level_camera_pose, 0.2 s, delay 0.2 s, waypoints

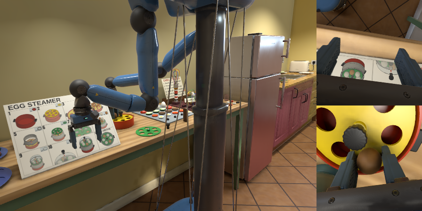R -308 383 1248, 0 100 2, -28 2 -96, 42. L -316 340 767, 0 100 0, -78 -1 -63, 94. Base. Camera 446, -1 25 97, 100 5 0
R423596562500600502472502404042 L421585442500600500422499437094 B500500500

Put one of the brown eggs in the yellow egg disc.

R422596562500600502472502404042 L421585442499600499422498437094
